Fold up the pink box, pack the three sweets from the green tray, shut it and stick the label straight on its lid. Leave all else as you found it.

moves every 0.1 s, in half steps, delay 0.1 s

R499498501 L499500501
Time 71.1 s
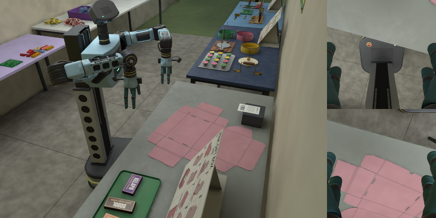C534 R457671533500600500512500599112t519434631i519566631m481566631r481434631e385622507 L500684616500600500488500401112t519566631i519434631m481434631r481566631e489640691

hold
hold
L497498503
hold
hold
hold
R497500503
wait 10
R499496501t500501500i500499500m500499500r500501500 L499498501t500499500i500501500m500501500r500499500
R499488501t500512500i500488500m500488500r500512500 L499490501t500488500i500512500m500512500r500488500
R497480503 L499482501
R497482503t500511499i500489499m500489499r500511499 L499482501t500489500i500511500m500511500r500489500
R497488503t500511499i500490499m500490499r500510499 L497488503t500489500i500511500m500511500r500489500
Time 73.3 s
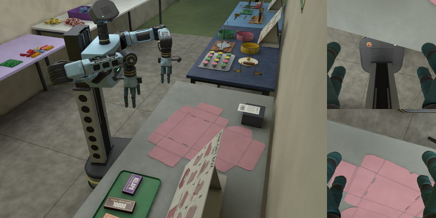C534 R457669533500600500512500599094t519445631i519555632m481555632r481445632e385621507 L500683616500600500488500401094t519555631i519444631m481444631r481556631e489639691

Rt500512496i500489498m500489498r500511498 Lt500489497i500511499m500511499r500489499
Rt500513488i500488491m500488491r500512491 Lt500489491i500511494m500511494r500489494
Rt500517483i500485486m500485486r500515486 Lt500485484i500512488m500512488r500488488
Rt500514485i500484483m500484483r500516483 Lt500485484i500516483m500516483r500484483
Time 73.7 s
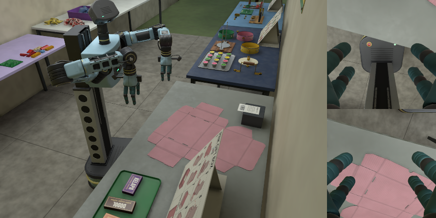C534 R457669533500600500512500599064t519462623i519542627m481542627r481458627e385621507 L500682616500600500488500401067t519540625i519457628m481457628r481543628e489638691

Rt500510490i500487487m500487487r500513487 Lt500489488i500513485m500513485r500486485
Rt500508495i500491491m500491491r500509491 Lt500491493i500510489m500510489r500490489
R497498503t500508498i500492495m500492495r500508495 L497498503t500492496i500508493m500508493r500492493
Rt500502499i500492497m500492497r500508497 Lt500497498i500508496m500508496r500492496
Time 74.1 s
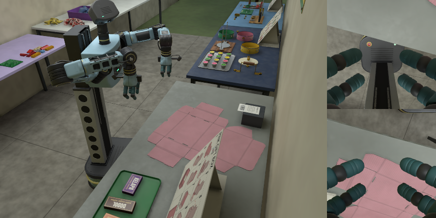C534 R457669533500600500512500599033t519476610i519526611m481526611r481474611e385621507 L500682616500600500488500401035t519524610i519473612m481473612r481527612e489638691

Rt500503499i500498498m500498498r500502498 Lt500496499i500502498m500502498r500498498
R497498503i500499499m500499499r500501499 Li500504499m500504499r500496499
Rt500504498i500497498m500497498r500503498 Lt500498499i500503498m500503498r500497498
Rt500501500i500499500m500499500r500501500 Lt500499500i500503500m500503500r500497500
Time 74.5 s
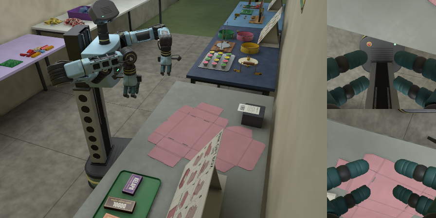C534 R456669533500600500512500599025t519480609i519522609m481522609r481478609e385621507 L500682616500600500488500401025t519520609i519478609m481478609r481521609e489638691

Rt500501499i500497499m500497499r500503499 Lt500498499i500503499m500503499r500497499
R497496503t500499501i500499501m500499501r500501501 L497496503t500499500i500501500m500501500r500499500
R497486503e500488500 L497488503t500500501i500500501m500500501r500500501e500488500
R497474503e500474500 L497474503i500500501m500500501e500474500
R499458501e500458500 L499458501e500460500
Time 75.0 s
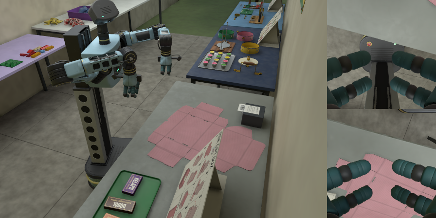C534 R456668533500600500512500599022t519481609i519519609m481519609r481481609e385620507 L500681616500600500488500401022t519519609i519481609m481481609r481519609e489637691

R499444501e503450500 L499444501e500448500
R499436501e504448498 L499436501e500444497
R497436503e504448498 L497436503e500444500
R497440503e501448499 L497440503e500446500
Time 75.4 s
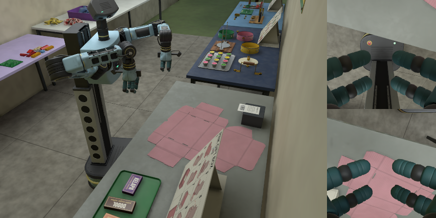C534 R456659533500600500512500599022t519481609i519519609m481519609r481481609e385612507 L500672616500600500488500401022t519519609i519481609m481481609r481519609e489629691

R497446503e501448499 L499446504e500448500
R499444501e501446499 L500446503e500446500
R499444501e501444499 L499444501e500446500
R499442501e501442499 L499442501e500444500
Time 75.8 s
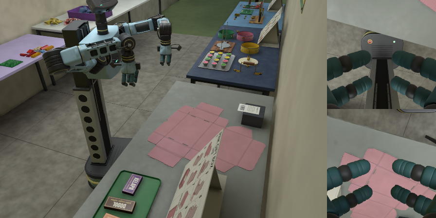C534 R456650533500600500512500599022t519481609i519519609m481519609r481481609e385604507 L500663616500600500488500401022t519519609i519481609m481481609r481519609e489620691

R497442503e501442499 L497442503e500442500
R497440503e501442499 L497440503e500442500
R497442503e501442499 L497442503e500442500
R497440503e501442499 L499440501e500442500
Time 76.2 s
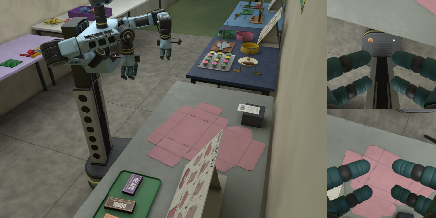C534 R456641533500600500512500599022t519481609i519519609m481519609r481481609e385595507 L500654616500600500488500401022t519519609i519481609m481481609r481519609e489611691

R499440501e500440500 L499442501e500442500
R499442501e500442500 L499444501e500444500
R499448501e500444500 L497448503e500446500
R497458503e500448500 L497458503e501452501
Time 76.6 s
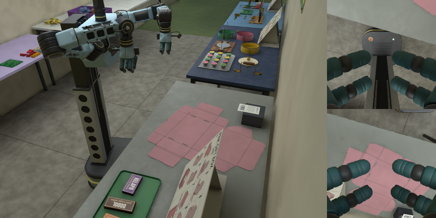C534 R456632533500600500512500599022t519481609i519519609m481519609r481481609e385585507 L500645616500600500488500401022t519519609i519481609m481481609r481519609e489602691

R497472503e500462500 L497472503e501466501
hold
hold
hold
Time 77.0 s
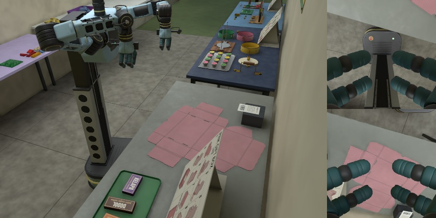C534 R456628533500600500512500599022t519481609i519519609m481519609r481481609e385581507 L500641616500600500488500401022t519519609i519481609m481481609r481519609e489598691

hold
B503499496
B510497485
B520494469
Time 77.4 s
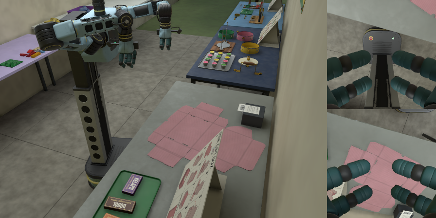C534 R456627532500600500514500599022t519481609i519519609m481519609r481481609e385581506 L500641614500600500487500401022t519519609i519481609m481481609r481519609e492598689

L504500498 B529491454
B537488442
B544485433
B548483427
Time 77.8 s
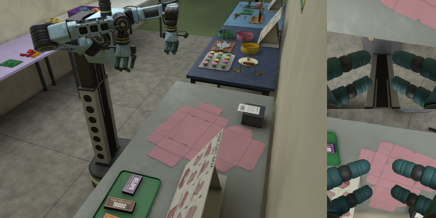C534 R455628517500600500529500596022t519481609i519519609m481519609r481481609e380581503 L511641591500600500471500404022t519519609i519481609m481481609r481519609e514598666

B549483424
B547484425
B544485430
B539486439
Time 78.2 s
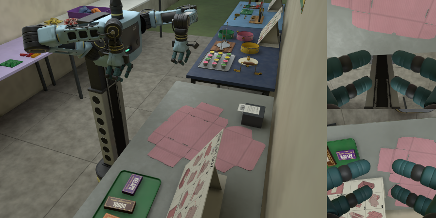C534 R449628497500600501549499587022t519481609i519519609m481519609r481481609e372581500 L520641557500600500452500412022t519519609i519481609m481481609r481519609e538597631

B533489450
B524492464
B514496479
hold
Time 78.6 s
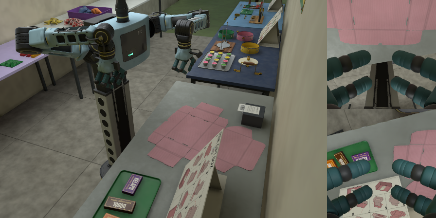C534 R444628486500600501558499581022t519481609i519519609m481519609r481481609e368580499 L521641539500600500442500418022t519519609i519481609m481481609r481519609e548597610

hold
hold
hold
hold
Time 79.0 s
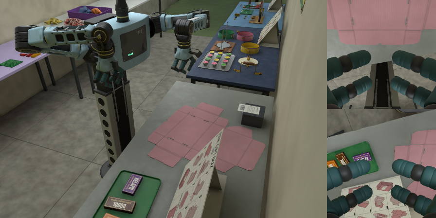C534 R443627488500600500558500581022t519481609i519519609m481519609r481481609e368580499 L521640540500600500442500418022t519519609i519481609m481481609r481519609e548597610

hold
hold
hold
hold
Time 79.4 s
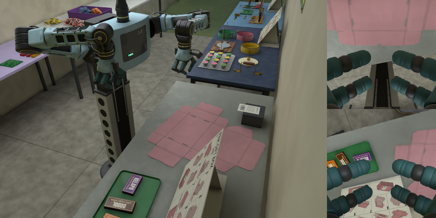C534 R443628487500600501558500581022t519481609i519519609m481519609r481481609e368580499 L521641539500600500442500418022t519519609i519481609m481481609r481519609e548598610

L495500503499500504500
L484504499496502510500
L467508495491502525500e505508510
L443508492487502542500e508512518
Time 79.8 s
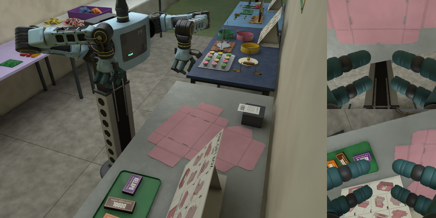C534 R443628487500600501558500581022t519481609i519519609m481519609r481481609e368581499 L519641539495600499442496419022t519519609i519481609m481481609r481519609e548598611

L421502489481498561500e511516526
L403488483473494578500e515526535
L391466475467486594500e517528544
L390436463460476607500e517532553
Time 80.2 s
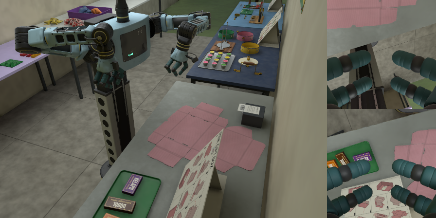C534 R443628487500600501558500581022t519481609i519519609m481519609r481481609e368581499 L504641536460591487450467420021t519519609i519481609m481481609r481519609e550601615

L408404453457460620500e518540564
L443374441457442628500e518546570
L497356428462422632500e514548577
L565360421470404635500e510550584
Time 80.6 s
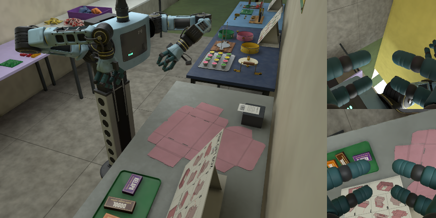C534 R443628487500600501558500581022t519481609i519519609m481519609r481481609e368580499 L491623526422544455505434425021t519519609i519481609m481481609r481519609e553606625

L637386422483386633500e505552585
L703438435501370627500e499550588
L751510462524360621500
L769590502547358612500e489540593
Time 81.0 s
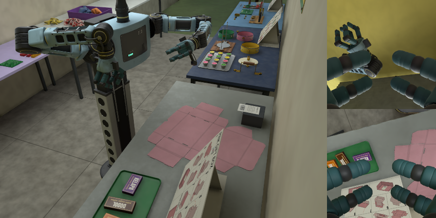C534 R443628487500600501558499581022t519481609i519519609m481519609r481481609e368581499 L517608513454496411583463458021t519519609i519481609m481481609r481519609e553613638

L758664554569362602500e484540590
L720724606589372596500e481530587
L660762657605388589500e478524582
L591768698614406583500e476516575
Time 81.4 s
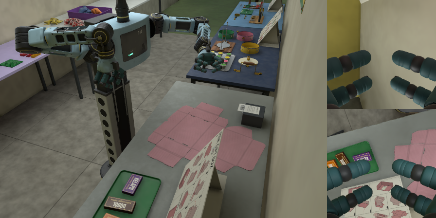C534 R443628487500600501558500581022t519481609i519519609m481519609r481481609e368581499 L556637524517529406595518523021t519519609i519481609m481481609r481519609e551618652

L528750724618426579500e475510566
L474714732616444574500e476506559
L437670726607460569500e479500548
L418626708597472563500e481500539
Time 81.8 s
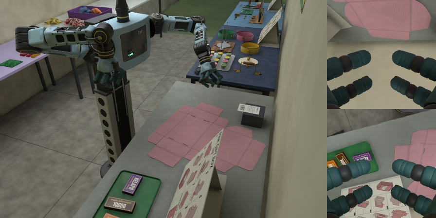C534 R443628487500600501558500581022t519481609i519519609m481519609r481481609e368581498 L558674559522583449569524568021t519519609i519481609m481481609r481519609e546619663

L413586680582482555500e485500529
L422554647566490546500e487500523
L438530608549496536500e491504513
L458516570532498524500e495502509
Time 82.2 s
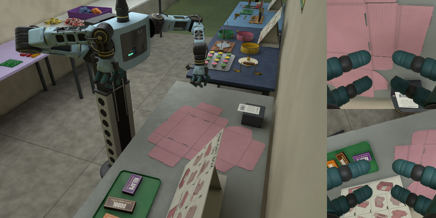C534 R443628487500600501558500581022t519481609i519519609m481519609r481481609e368581498 L546686585501599485559512580021t519519609i519481609m481481609r481519609e544619669

L478506537
hold
hold
hold
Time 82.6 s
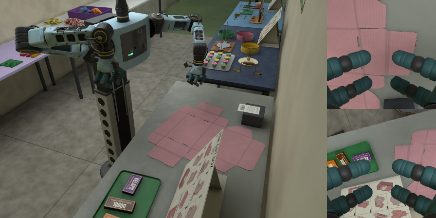C534 R443628487500600501558500581022t519481609i519519609m481519609r481481609e368581498 L543687590495600492558509581021t519519609i519481609m481481609r481519609e543619669

hold
R499500501
R503506497501502499500
R509522490504506496500e503524481
R520546480508510491500e508546467
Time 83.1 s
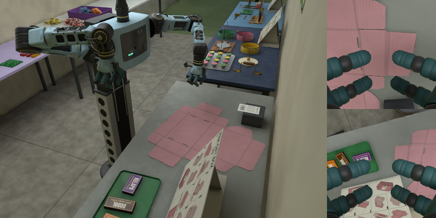C534 R444629487500600501559499581022t519481609i519519609m481519609r481481609e368581498 L543687590495600493558509581021t519519609i519481609m481481609r481519609e544619669

R534574474511514488500e514572451
R552602474515516486500e526592438
R570628485515516489500e547606427
R588648504515514492500e565614421
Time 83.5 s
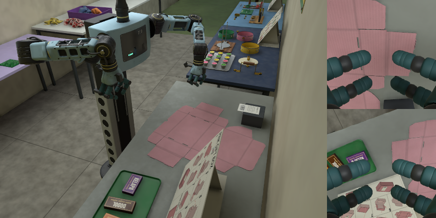C534 R451643483507599509565489575022t519481609i519519609m481519609r481481609e372594489 L543687590495600493558509581021t519519609i519481609m481481609r481519609e544619669

R602658527510506495500
R608660551504500498500e604606432
R603654568497492500500e615592444
R591638579493486502500e617574457
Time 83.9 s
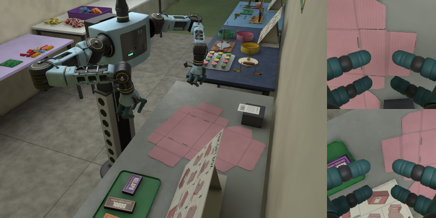C534 R467668488508599514566485573022t519481609i519519609m481519609r481481609e386612477 L543687589495600493558509581021t519519609i519481609m481481609r481519609e543619669

R574618577487482502500e610552467
R555592568486482501500e592536478
R537564552489486501500e569524486
R520538531e544512493
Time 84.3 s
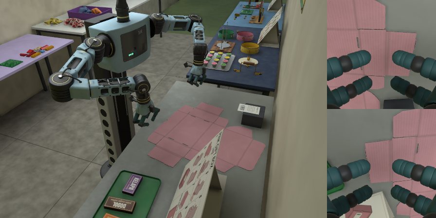C534 R478685498505600509559490580022t519481609i519519609m481519609r481481609e402619473 L543687590495600493558509581021t519519609i519481609m481481609r481519609e543619669

R509518516496496499500
hold
hold
hold
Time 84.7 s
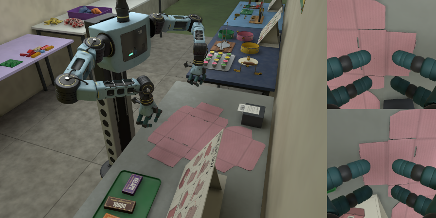C534 R479687500505600507558492581022t519481609i519519609m481519609r481481609e405620472 L543687590495600493558509581021t519519609i519481609m481481609r481519609e543619669

R498538517504500496500 L488540505496500504500
R499580531510498492500 L478580507490500508500
R497614545515498489500 L468614509486498509500
R497626548516498488500 L465626512485498511500
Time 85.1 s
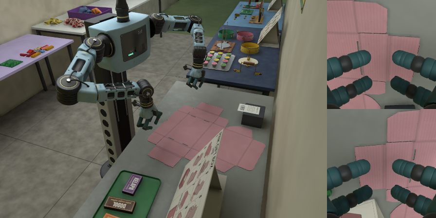C534 R479696504507599511557487581022t519481609i519519609m481519609r481481609e405623473 L541696590492599489557513581021t519519609i519481609m481481609r481519609e542622670

R497628551516500488500 L462630512484498509500
R497628551515500489500 L462628512484500509500
R497622545512500489500 L466620507486500506500
R498610538510498492500e525546514 L473608503490500505500
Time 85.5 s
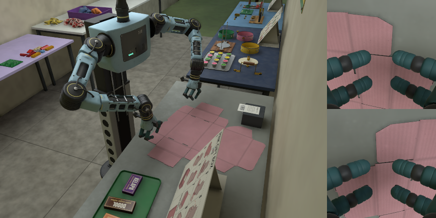C534 R479717511512597519556477580022t519481609i519519609m481519609r481481609e408631475 L535717591486597482556523580021t519519609i519481609m481481609r481519609e541629670

R500582524505500494500 L483580501
R499552513 L489552501
R497526506 L496526502
R497510503500500497500
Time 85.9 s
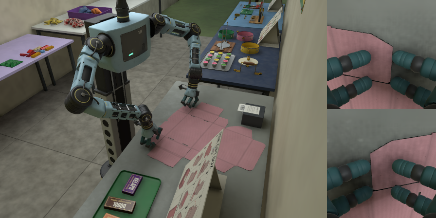C534 R480727514515597521555474579022t519481609i519519609m481519609r481481609e410636477 L533727591485597480556525579021t519519609i519481609m481481609r481519609e540633667

hold
R499502501
L497502500499500501500
Lt500502501
Lr500502501
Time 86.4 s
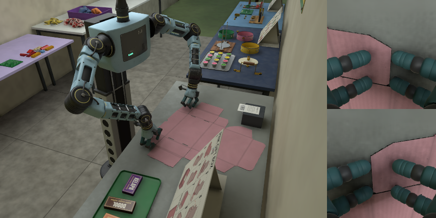C534 R479727515515596521555474579022t519481609i519519609m481519609r481481609e410636477 L533727591485597479556525579021t519518609i519481609m481481609r481518608e540633667

hold
R503500505 L494502495
R508500515 L488502486e508502485
R506500524 L479500487r500502502
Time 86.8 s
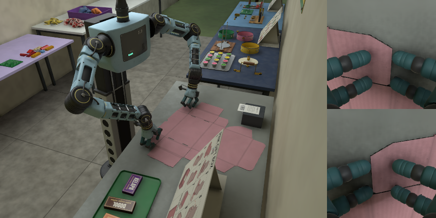C534 R480727515515597521555474579022t519481609i519519609m481519609r481481609e411636477 L533727591485597479556526579022t519519608i519481609m481481609r481519608e540633667

R493500526t500499501 L470502497
R479500529 L462502509
R468502533r500501500 L456504517t500499501
R469504531t500501500i500499500m500499500 L458504516t500499500i500502499m500502499r500498500
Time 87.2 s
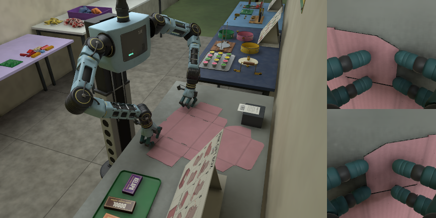C534 R478727518515597521555474579024t519478609i519519609m481519609r481478609e410636477 L529727592486597479556525579024t519521609i519481609m481481609r481522609e540633668

Rt500503499i500496498m500496498r500504498 Lt500496498i500505497m500505497r500495497
Rt500504498i500495497m500495497r500506497 Lr500494497
hold
hold
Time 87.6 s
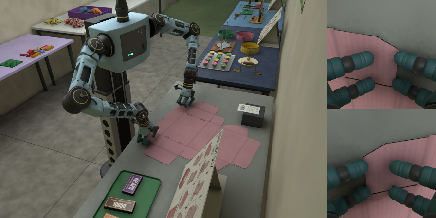C534 R475727520515597521555474579020t519479608i519515607m481515607r481479608e408636477 L527727594485597480556525579019t519520608i519485607m481485607r481520608e540632669

Ri500499500m500499500 Lr500496499
R501500511 L491500495i500500501m500500501
R503490511i500501501m500501501r500504499 L490492493r500496500
R503480511 L491480492
R506468511t500503499 L491468489
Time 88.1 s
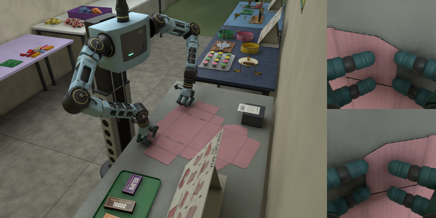C534 R475726520515597521555474579020t519479609i519515607m481515607r481478609e408636477 L526727594485597480556525579019t519521609i519486607m481486607r481521609e539632669

R509458514t500503499 L489458485
R514450520 L483450480t500497498i500499500m500499500r500496498
R518446527 L479444473
R526444540 L471444461
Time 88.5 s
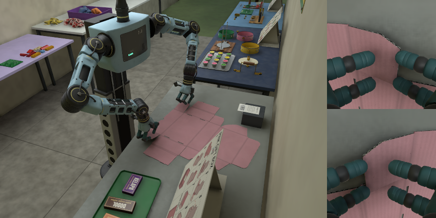C534 R476719521515597521555474579021t519478609i519515607m481515607r481478609e407634476 L525719592486597479555525579021t519523609i519485607m481485607r481523609e540630670

R532446551t500505498i500500499m500500499r500507497 L465446450t500495498i500501499m500501499r500493497
R543454566 L455454436r500493498
R551470575r500505499 L448468426
R554492583507500495500i500499500m500499500r500504499e572536516 L442492418492500506500t500497500
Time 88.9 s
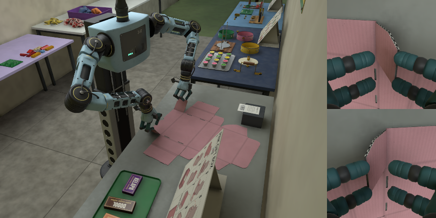C534 R482710529515597521555475580017t519481607i519515607m481515607r481483607e414635476 L520710584486597480556525579017t519519607i519486607m481486607r481518607e542631666

R556518585514500491500r500502500e564542522 L440518414486500509500t500498500r500496500
R552546579523500483500t500499501i500501501m500501501r500500501 L445546421475500516500t500500501
R546568568531500477500t500497502i500502501m500502501r500498502 L454568432469498520500t500503502i500499501m500499501r500501502
R534586552537502474500t500492504i500505502m500505502r500496503 L463586448462498525500t500506503i500498501m500498501r500504503
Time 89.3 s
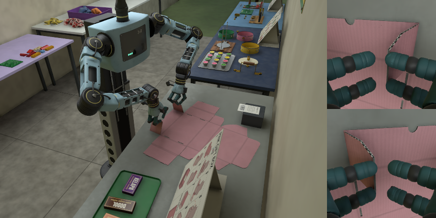C534 R490714542520594529553465577013t519486607i519515607m481515607r481484607e422642480 L511714572479594472554535577012t519514607i519486607m481486607r481514606e542639657

R528582541538500472500t500493503i500504502m500504502 L469582459462500525500t500506503i500495502m500495502r500505503
R513560525527502479500t500495502 L479560478471500517500t500505502i500496502m500496502
R504536514 Lt500504502
L497514497492498503500
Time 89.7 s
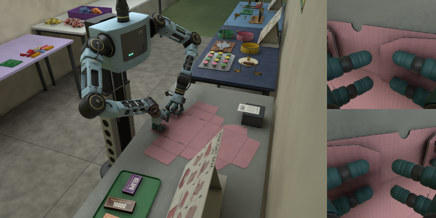C534 R494723547530585544548447569022t519481608i519519609m481519609r481482608e420647482 L507724566469585457549553570021t519519608i519482609m481482609r481517608e540643657

Rt500498503r500498501
R500500500500500500500 L500500500500500500500r500503502
Rt500497504r500497502 Lt500504504
Lr500504503
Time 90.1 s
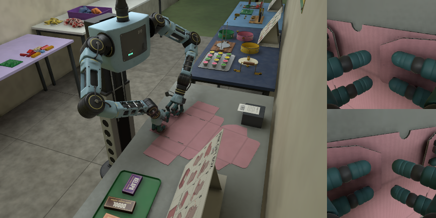C534 R494723547530585544548447569021t519481608i519519609m481519609r481482608e420646482 L507724566469585457549553570021t519518608i519481609m481481609r481517608e540643657

Rt500497504 Lt500504504r500504503
Rr500498502
R501506501t500497503 L500506500
R502514504 L499514499497500500500r500503502
R500510500497500500500 L501510501499498499500
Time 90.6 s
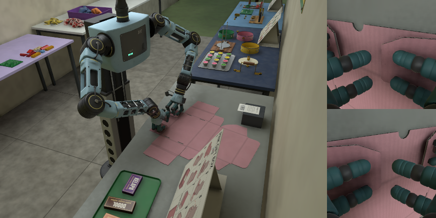C534 R494723547530585544548447569022t519481610i519519609m481519609r481481609e420646482 L507723566469585457549553570021t519519609i519481609m481481609r481519609e540643657

R491484486488500508500 L511484515511498491500
R477454469475500516500 L523454534523498483500r500504503
R462428444467502522500 L538428556531500477500
R449418425464502522500t500499500r500500499 L551418572533500476500r500500499
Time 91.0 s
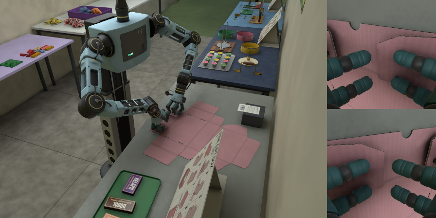C534 R492720544526589538551454573024t519479612i519519609m481519609r481480610e420644480 L510720569474589463551546573024t519522611i519481609m481481609r481521611e541640659

R447424407469500520500t500500499r500501499 L565424583530500479500r500498498
R454440389477500517500t500502498 L584438583523500483500t500498498
R471462374 L606462574t500497497
R485486363t500502498 L622486564
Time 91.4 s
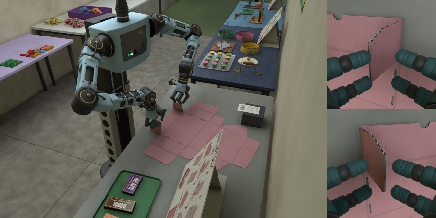C534 R485709529517596523555471579023t519479610i519519609m481519609r481480609e413634476 L521709581484596476555529579024t519521611i519481609m481481609r481520609e542630667

R495512359 L630512555
R502532360 L630532550
R505552365 L627550544
R507562366 L626562543
